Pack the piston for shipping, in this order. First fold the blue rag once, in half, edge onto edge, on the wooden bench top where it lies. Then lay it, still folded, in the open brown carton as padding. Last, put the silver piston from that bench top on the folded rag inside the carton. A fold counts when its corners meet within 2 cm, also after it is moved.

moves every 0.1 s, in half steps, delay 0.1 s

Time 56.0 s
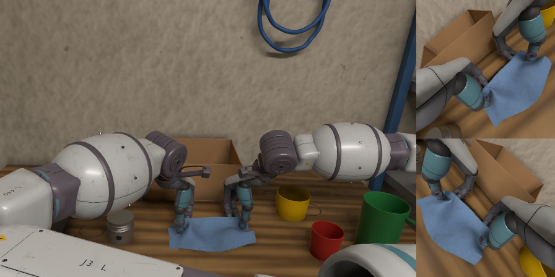C521 R531636453502599488452511587030t521533653i530583655m506583654e659574433 L493637445503599487484488402029t521467653i530417655m505417655e429570327

hold
R503500497503502500500 L496500496504494502500
R504500496507504502500t500502500i500499500m500498500 L490498493507490504500t500497500i500503500m500502500
Rm500499500 L489498494506490503500m500501500
R500498500t500506499i500497499 L493498498t501493499i500505499m500502499
R498502507t500503500i500498500m500498500 L497502506t500497500i500503500m500503500
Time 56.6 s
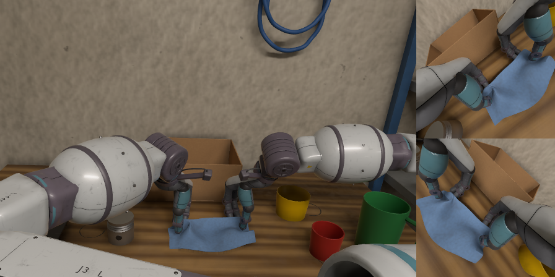C521 R531636452501600491454508588027t521534653i530582654m506582654e659574433 L492637445502600490489491401025t521464653i530420655m506418655e428571325

R497502508t500504500i500496500m500495500 L498502507t500499500i500501500m500501500
R496502507 L500500508t500497499i500503499m500501500
R496500504t500503500i500496500m500495500 L500500506t500499500i500503500m500502500
R496500504t500503500i500496500m500495500 L500500506t500497500i500504500m500505500
R497500506501500499500t500503500i500496500m500495500 L500502506
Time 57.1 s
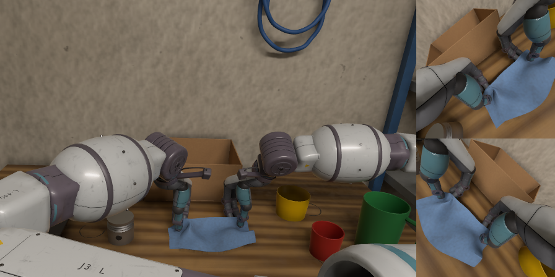C521 R530637454501600491453509588017t522540653i530577654m506576654e658574433 L491637446502599490490491401017t522460653i530424654m506421654e429571326

R497500506t500503500i500496500m500495500 L501500507t499497500i500505500m500505500
R498500504t500503500i500496500m500495500 L503500506t499497500m500505500
R498500504t500503500i500496500m500495500 L501500504t500497500i500505500m500505500
Rt500503500i500495500m500495500 Lt500497500i500505500m500505500
Rt500504500i500495500m500495500 Lt500497500i500505500m500505500
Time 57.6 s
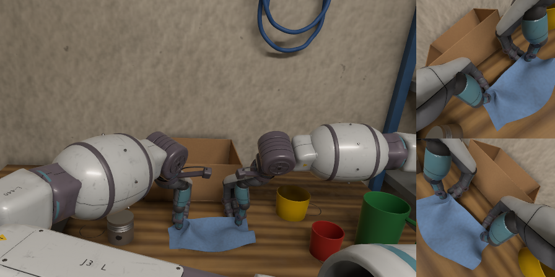C521 R530637455501600491454508588005t522544653i530571655m506568655e658574433 L492637447502599490490491401006t521456653i530430655m506429654e429570327

Ri500495500m500495500 Lt500497500i500505500m500505500
Rt499504500i500495500m500494500 Lt500496500i500506500m500505500
Rt499505500i500494500 L500498500t500496500i500506499m500505500
R500500500t499501500i500493499 Lt500495500m500505500
R501500501t500507498i499494498m500497498 L500496500t500497500i500504499m500501500
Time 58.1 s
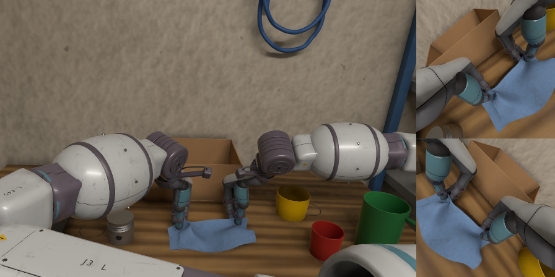C521 R530636455501600491453508588000t522545654i530566656m505563656e657574433 L492637447502600490490491401000t521455654i530435656m505437655e429570327

R501498501t500512497i499492497m501495498 L499494501t500493498i500507498m500502499
R501492501t501515496i499492497m501495498 L499490501t501489496i499511496m501503498
R501484499 L499484499t501486496i499512496m501504498
R502476496 L500476494
R502472496m500495497 L500472494
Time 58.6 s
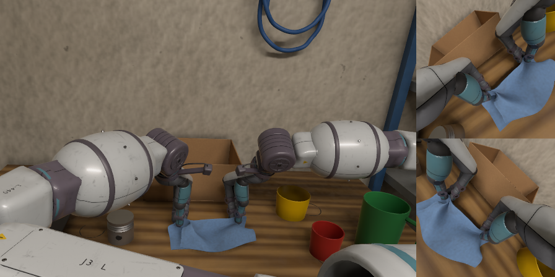C521 R530634455501600491454508588000t522544655i530563655m506562656e657573433 L492635447502600490490491401000t522454654i530435656m506438655e429570327

R503474497 L500474494
R504484499 L500484497m500504498
R503494500
hold
hold
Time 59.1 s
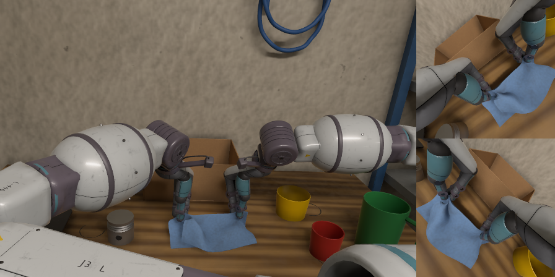C521 R530630454501600491454508588000t522544655i530563655m505561655e658570433 L492630447502600490490491401000t522454654i531436655m506438655e429569326

R500506503494500500500t501519494i500490496m501495497 L497506503493502498500t501483494i499513495m500505497e501502510
R500512506490500498500t501520494m501494497 L497512506483502497500t501482494
R501518510486500497500i499490496 L496520510473500495500i498514495
R500520511483500497500 L497520514466500494500i498514495m501505498
R500520508480500497500 L495524513465500492500t501482494
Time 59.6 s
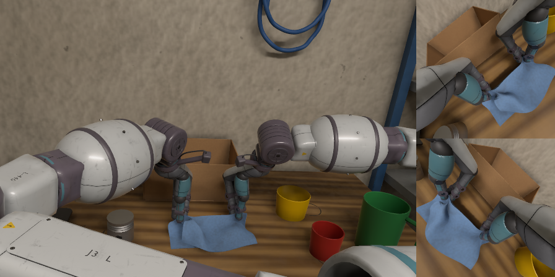C521 R530632455503599484454515587000t522544655i530563655m506562655e657572433 L492633447504597478489479403000t522454654i530435656m505439654e430568331

R500520508483500497500 L495522513465500492500
R500516506486500497500 L496520510472500494500
R500514506489500497500 L497512506479502495500t501482494
R501510504493500498500 L497504494t501487496i499508497m500500499e504502513
L496494484494500500500t500491497i499504498m500499499e496508493
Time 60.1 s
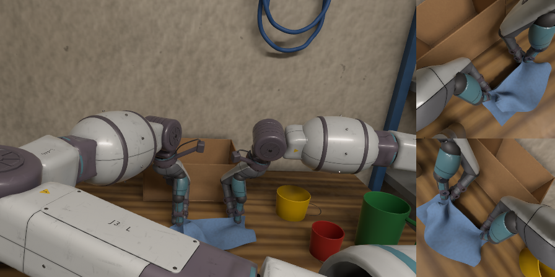C521 R529636456505596472454527585000t522544655i530563655m506562655e654576433 L492637449509589455487457411000t522454654i530436655m506439654e435563345

L495492480t500498499i500496499m500493500
L495494483t500494499i500497500m500496501
L496496487t499497499i500493500m500494501
R503502503 L497494489t499497499i500498498m500498500
L497492489t499503499i500496497m500495500
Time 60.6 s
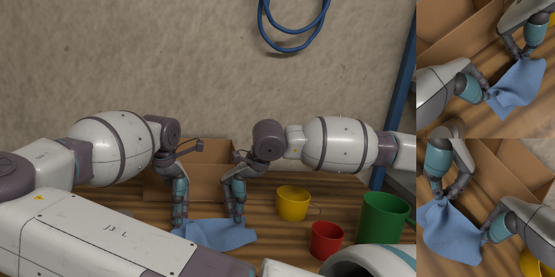C521 R529636456505596471454528585000t522544655i529563655m506561655e654576433 L491635445509589454487456411001t522452653i530429656m506432655e434565343

L499494487t500508500i500495499m500493500
L499496490t500511500i500492501m500490500
Lt500512500i500491501m500489500
Lt500512500i500490500m500489500
Lt500512500i500489500m500489500
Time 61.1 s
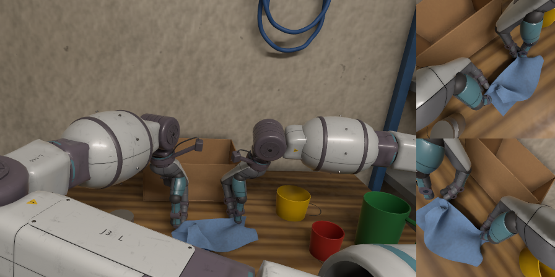C521 R530636456505596471454527585000t522544655i529563655m506561655e654576433 L491634443509589454487456411023t521463653i530420654m506420654e433565340

Lt500511500i500489500m500490500
hold
hold
hold
R500500506507500502500
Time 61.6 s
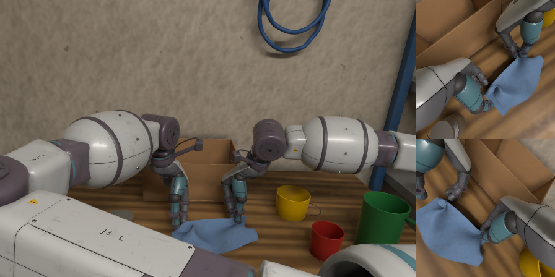C521 R530636456505596471454527585000t522544655i529563655m506561655e654576433 L491634443509588454487456411048t521476653i530408654m506408654e433565340

R501500510516500502500
R501500513520500503500
R500500511518500505500 L500500500503500500500
R498502507511500503500t501514495i500496498m500500498 L500494500507500502500
R499502501t500511497i500501500m500502499 L500484500514502503500
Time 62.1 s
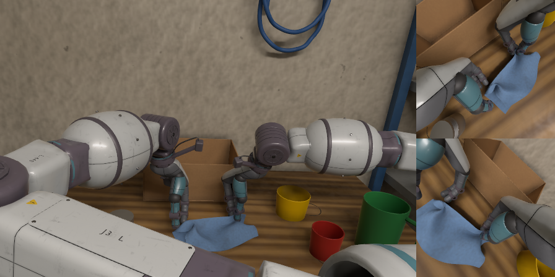C521 R530636459502599484454516587000t522544655i529563655m506561655e656575433 L491634443509589455487456411048t521476653i530407654m506408654e433565340

R500500500t500504498i500506500m500507499 L500474500523502503500
R501496499t500506499i501507502m500505501 L500470497528502503500t500502500i500499500m500498500
R502482496507498502500t500502499i501510500m500507501 L503472492532502505500t500503500i500498500m500497500
R500470492514498503500t500497499i500509498m500507500 L506476486531502506500
R502458487521498505500t500491500i500510500m500509500 L513484473528502506500
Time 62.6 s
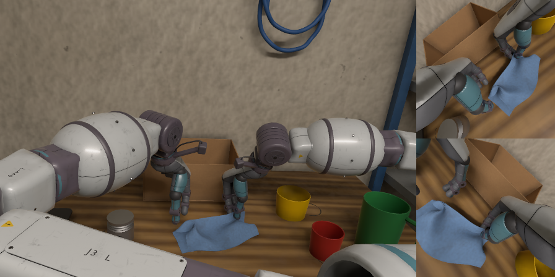C521 R530634459502599487453512587001t522548653i530571656m506569655e657574433 L491628443505597475487476404052t521478653i530406654m506406655e430567331

R505456479524498505500t500498500i500498499m499500500 L521494461524502505500
R509466466518498505500t500498500i500498500m500501500 L525502454523504503500
R514482454510498502500t500496500i500500499m500503500 L525506451520504503500
R517498445t500492500i500507500m500508500 L524506455517502503500
R517504442t500489500i500510500m500510500e511486497 L521506464514502500500
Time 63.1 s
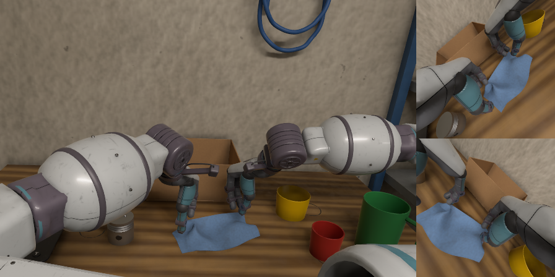C521 R532626452499600502452498588014t522541653i530575655m506575654e661568432 L496627434501600496485496401053t521479653i530406654m506405655e427574315

R515506447t500489500i500511500m500511500e510492499 L512502480508502500500
R514504456t500489500i500511500m500511500e507494499
R508506473t500489500i500511500m500511500
Rt500491500i500508500m500508500 L500500503
hold
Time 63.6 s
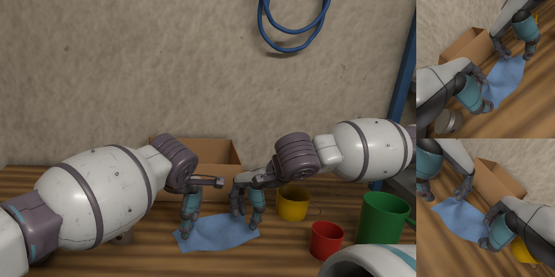C521 R535627441499600502452498588047t521525653i530592655m506592654e663567432 L498627430500600501484501401053t521479653i530406654m506405655e427577309

hold
R500498500
hold
R501502501 L503502500
R501514507500494500500 L513514502500498500500
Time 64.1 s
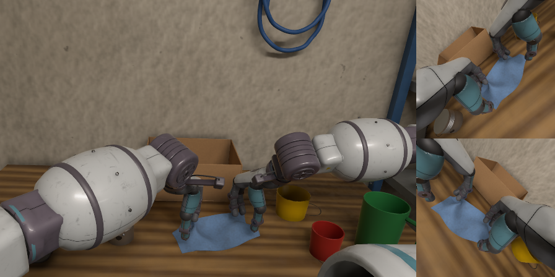C521 R535627441499600501452498587054t521521653i530595655m506595654e663567432 L498628430500600501484501401053t521479653i530406654m506405655e427577309

R503526514500486500500 L523526503500496500500
R505530517500484500500 L527532505500494500500
R505530514500488500500 L524532505
R504526507500494500500 L513530502
R500526503 L506526500
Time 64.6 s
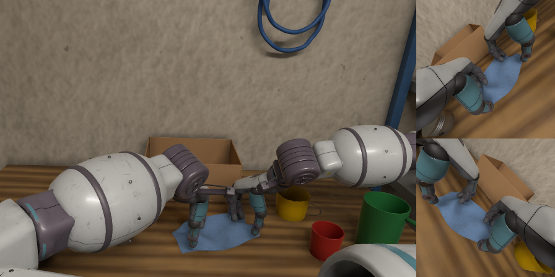C521 R535633444499600501443499582054t521521653i530595655m506595654e666570432 L503634431500600501487501401053t521479653i530406654m506405655e427576313

R500524500 L501526499
R500524500 L500524500
R500516500 L500516500
hold
R500506500
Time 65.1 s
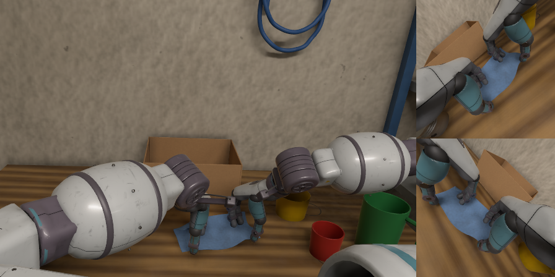C521 R535638444499600502443498582053t521521653i530595655m506594654e666574432 L503639431500600501487501401053t521479653i530406654m506406654e427576314

hold
Rt500502500i500498500m500499500 Lt501498500i500501500m500501500
Rt500504500 Lt501497500m500500501
Rt500507500i500497500 Lt501494500i500503500m500501500
Rt500510499i500495499m500498500 Lt500501500i500499500m500499500
Ri500494499m500497500 Lt500498500i500502500m500501500
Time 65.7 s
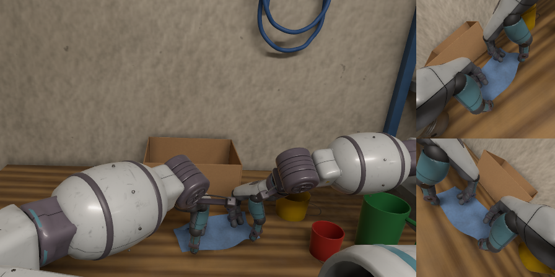C521 R535638444499600502443498582047t521526653i530593655m506594654e666574432 L503639431500600501487501401048t522475653i530407654m506406654e427576314

Rt501507499i500494499m500496500 Lt499500500i500501500
Lt500498500i500503500m500504501
Rt500503500i500497500m500497500 Lt500499500i499500500m500499501
Rt500501500 Lt500496500i500503500m500500501
Rt500499501m500499501 Lt500500501i500501500m500502500
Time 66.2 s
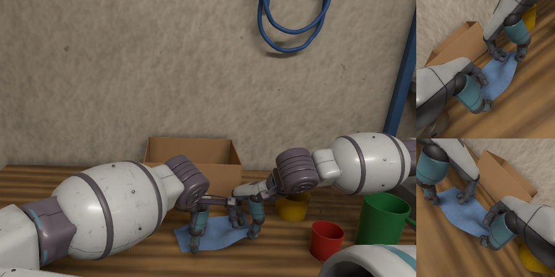C521 R535638444499600502443498582034t522534652i530587654m506589653e666574432 L503639431500600501487501401046t521474653i530409654m506408654e427576314

Rt500498501 Lt500499500m500501500
Rt500497501i500500501 Lt500495499i500503500m500503500
Lt501491498i500506499m500503500
Lm500503500
Rt499499500 Lt500494499i500505499m500503500
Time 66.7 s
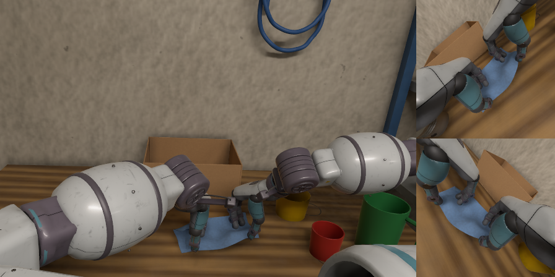C521 R535638444499600502443498582035t522532653i530586654m506588654e666574432 L503639431500600501487501401035t522467652i530414654m506410654e427576314

Lm500503500
Rt500504499i500497499 Li500503500m500503500
Rt501507499i500495499m500498500 Lt500498500i500503500m500503500
Rt501509499i499494499 Lt500497500
Rt500506499 Li500503500m500503500
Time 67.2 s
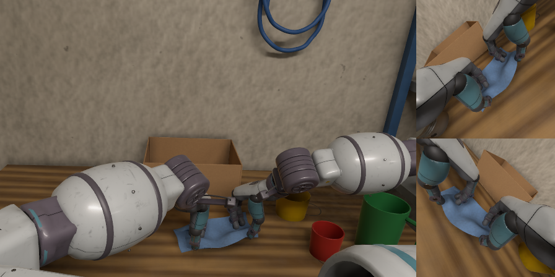C521 R535638444499600502443498582029t522536652i530584654m506587654e666574432 L503639431500600501487501401027t522463652i530418654m506414653e427576314

Rt500504499i500497500m500498500 Lt500497500m500503500
Rt500503499i500497500m500498500 Lt500497500i500503500m500503500
Rm500498500 Lt500496500m500503500
Rt500503500m500498500 Lt500496499i500503499m500503500
Ri500498499m500498500 Lt500496499i500503499m500503500
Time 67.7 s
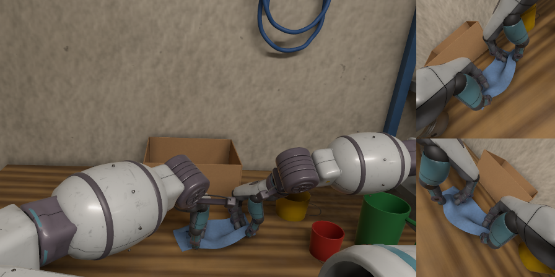C521 R535638444499600502443498582021t523541651i530580654m506585654e666574432 L503639431500600501487501401021t523460652i530420654m506416654e427576314

Ri500498499m500498500 Li500503499
Rt499502500i500497500m500497500 Li500502500m500503500
Ri500498500
Rt499502500 Lt499497500i500502500
Rt499502500i500498500m500497500
Li500502500m500503500
Rt499503500i500498500m500497500 Lt499496499
Ri500498499m500497499 Li500503500m500503499
Rt500504499i500498499m501496499 L499506501m500503499
Ri500497500 Lt499496499m500503499
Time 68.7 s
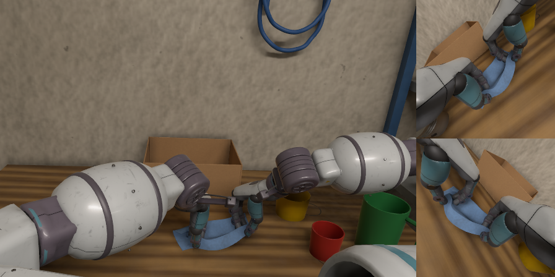C521 R535638444499600502443498582013t523545652i530575653m505582654e666574432 L503639431500600501487501401014t523457652i530425653m506420654e427576314

Ri500498500
Lm500502500
Rt499502499i500498499m500498500 L499504501i500502500m500502500
hold
R500502500i500498500 L499502501t499496499i500503499
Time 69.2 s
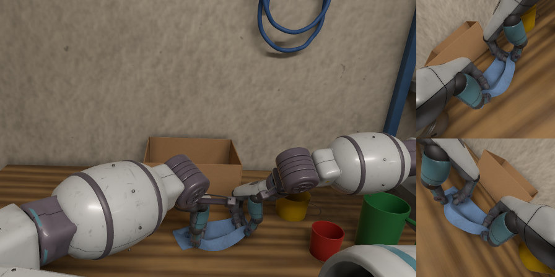C521 R535638444499600502443498582009t523546651i530574653m506578653e666574432 L503639431500600501487501401011t523456651i530426654m506422654e427576314

R500500500 Lm500502499
R500498500 L497500500
Rt500502500 L499498501
R500496500t500503500 L500494500m500501500
R501492501 L500490500
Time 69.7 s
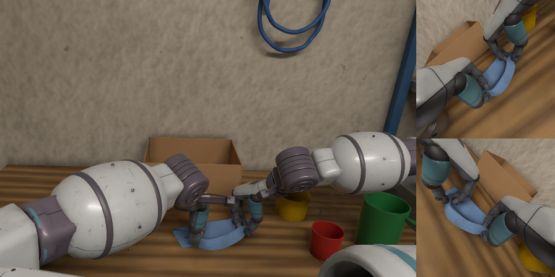C521 R535637444499600502443498582008t522547651i530573653m506577653e666574432 L503638431500600501487501401007t522453651i530428653m506424653e427576314

R501482501i500498499m500499500 L500482500
R500474500t500503499m500498500 L500476500t500499500i500501500
R499470499 L500472500
R499474499i500499500 L500472500m500501500
R500484500t500501500 L500482500t500499500
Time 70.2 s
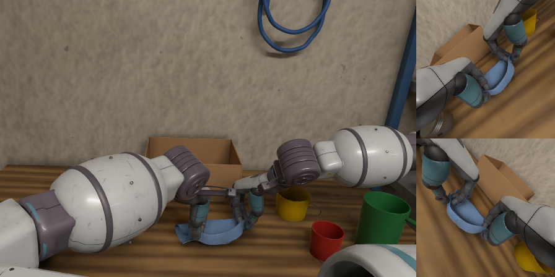C521 R535632444499600501443498582003t522550651i530571653m506576653e667571432 L503633431500600501487501401004t522452651i530429653m506425653e427576314

Li500501500
Ri500498500 Lt500499500
Rt500501500 Lt499507503i500496502m500499502
Rm500499500 Lt499504503i500499502m500502502
Rt500502500 Lt500501502i500501501m500503501
Lt500496500i500505500m500506499
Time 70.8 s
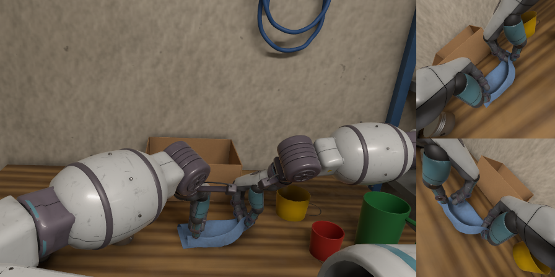C521 R535631444499600501443498582003t522550651i530571653m506575653e667570432 L503632431500600501487501401009t521456653i530427655m506425655e427575314

Ri500498499m500499500 Lt500495500i500506500m500506500
Rt500503499i500497499 Lt500495500i500505500m500505500
Lt500504500i500496500m500497500
Lt500509500i500491500m500492500
Lt500513500i500488500m500489500
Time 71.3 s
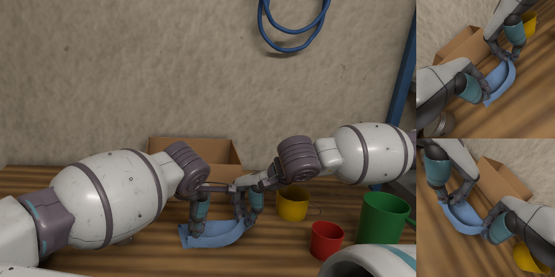C521 R535631444499600501443498582001t522551651i530571653m506574653e667570432 L503632431500600501487501401000t521451653i530433655m506432655e427575314

Lt500511500i500490500m500490500
hold
hold
hold
hold
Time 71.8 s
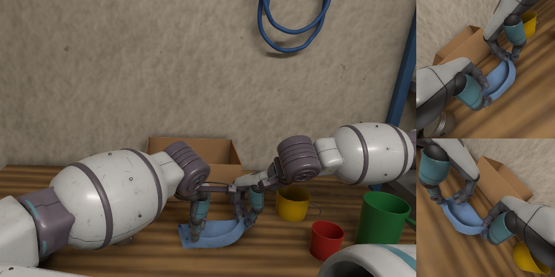C521 R535631444499600501443498582001t522551651i530571653m506574653e667570432 L503632431500600501487501401026t521465653i530419655m506419655e427575314

L503502497t500502500i500498500m500498500
L506506489t500505500i500495500m500495500
L507514482
L506520486
L503522492
L501524499
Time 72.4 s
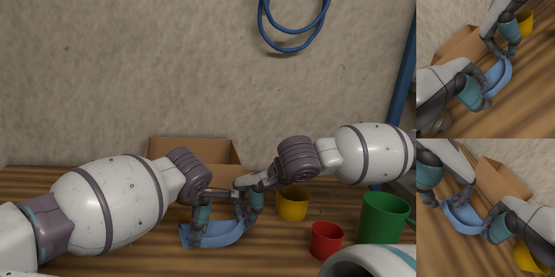C521 R535631444499600501443498582001t522551651i530571653m506574653e667570432 L504634428500600501487501401035t521470653i530414655m506414655e427576312

L500524500
hold
hold
hold
Lt500498500i500502500m500503500
